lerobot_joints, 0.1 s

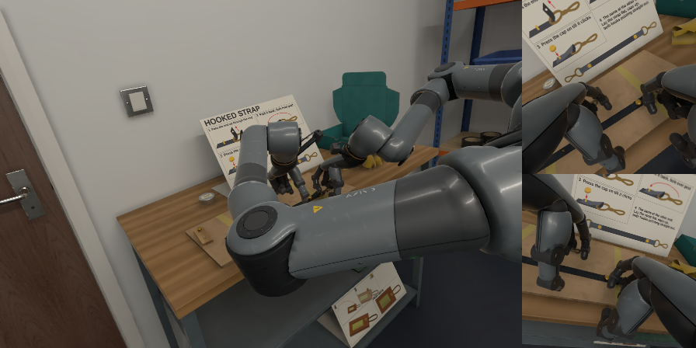R joints 74 58 -87 132 37 -81 132, 512 -38 48, 9 29 -95, 89 -45 -5, 19, tips 17 22 108, 26 71 109, 6 43 75, -13 41 66. L joints 58 50 -50 93 -110 68 -142, 567 30 66, -21 -18 -96, -94 29 16, 43, tips 17 -6 119, 27 -87 121, 6 -44 75, -13 -40 66. Torso joints 588. Base. Camera 94 592 456, 67 -63 -39, -72 -68 -14
{"right_j1.pos": 73.7, "right_j2.pos": 58.2, "right_j3.pos": -87.3, "right_j4.pos": 131.9, "right_j5.pos": 37.0, "right_j6.pos": -80.7, "right_j7.pos": 131.6, "right_grip.pos": 20, "right_thumb_x.pos": 17.2, "right_thumb_y.pos": 21.9, "right_thumb_z.pos": 107.6, "right_index_x.pos": 26.2, "right_index_y.pos": 71.1, "right_index_z.pos": 108.8, "right_middle_x.pos": 5.6, "right_middle_y.pos": 43.4, "right_middle_z.pos": 75.1, "right_ring_x.pos": -13.1, "right_ring_y.pos": 40.6, "right_ring_z.pos": 66.4, "left_j1.pos": 58.4, "left_j2.pos": 50.2, "left_j3.pos": -49.7, "left_j4.pos": 93.3, "left_j5.pos": -110.3, "left_j6.pos": 68.2, "left_j7.pos": -142.4, "left_grip.pos": 45, "left_thumb_x.pos": 17.0, "left_thumb_y.pos": -5.5, "left_thumb_z.pos": 119.1, "left_index_x.pos": 27.3, "left_index_y.pos": -86.7, "left_index_z.pos": 121.0, "left_middle_x.pos": 5.6, "left_middle_y.pos": -44.1, "left_middle_z.pos": 74.8, "left_ring_x.pos": -13.1, "left_ring_y.pos": -40.1, "left_ring_z.pos": 66.5, "t1.pos": 588.1, "forward.pos": 0.0, "left.pos": 0.0, "turn_left.pos": 0.0}

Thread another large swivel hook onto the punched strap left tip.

{"right_j1.pos": 73.7, "right_j2.pos": 57.9, "right_j3.pos": -87.4, "right_j4.pos": 131.2, "right_j5.pos": 37.2, "right_j6.pos": -80.3, "right_j7.pos": 131.3, "right_grip.pos": 20, "right_thumb_x.pos": 17.2, "right_thumb_y.pos": 22.2, "right_thumb_z.pos": 107.5, "right_index_x.pos": 26.3, "right_index_y.pos": 71.1, "right_index_z.pos": 108.8, "right_middle_x.pos": 5.6, "right_middle_y.pos": 43.4, "right_middle_z.pos": 74.3, "right_ring_x.pos": -13.2, "right_ring_y.pos": 40.6, "right_ring_z.pos": 66.5, "left_j1.pos": 58.4, "left_j2.pos": 49.9, "left_j3.pos": -49.8, "left_j4.pos": 92.5, "left_j5.pos": -110.1, "left_j6.pos": 68.1, "left_j7.pos": -142.9, "left_grip.pos": 45, "left_thumb_x.pos": 17.0, "left_thumb_y.pos": -5.5, "left_thumb_z.pos": 119.0, "left_index_x.pos": 26.9, "left_index_y.pos": -86.7, "left_index_z.pos": 121.0, "left_middle_x.pos": 5.6, "left_middle_y.pos": -44.2, "left_middle_z.pos": 74.1, "left_ring_x.pos": -13.4, "left_ring_y.pos": -40.9, "left_ring_z.pos": 65.8, "t1.pos": 588.1, "forward.pos": 4.6, "left.pos": 0.0, "turn_left.pos": 0.4}
